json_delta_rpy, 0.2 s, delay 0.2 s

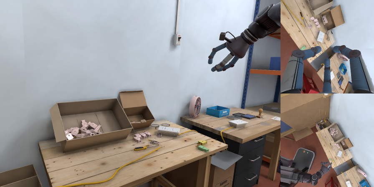R 263 -594 399, 57 -45 -69, -24 -89 38, 38, tips 0 -27 146, 23 13 146, -23 13 146. Camera 438 244 392, 17 -97 -16, -98 -18 5

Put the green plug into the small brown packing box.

{"arm": {"position": {"x": -0.3, "y": -0.9, "z": -0.7}}}
